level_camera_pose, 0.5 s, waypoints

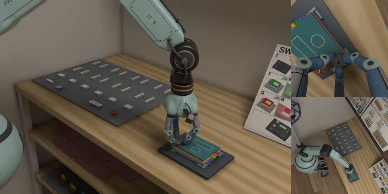R 107 525 796, 1 100 -1, -94 1 35, 21, tips 0 -20 147, 14 8 147, -17 9 147. Base. Camera 580, 1 44 90, 100 -2 0
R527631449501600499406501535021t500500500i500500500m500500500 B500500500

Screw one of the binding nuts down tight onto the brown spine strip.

R527632449501600499452501588004t500510496i489495493m513492493
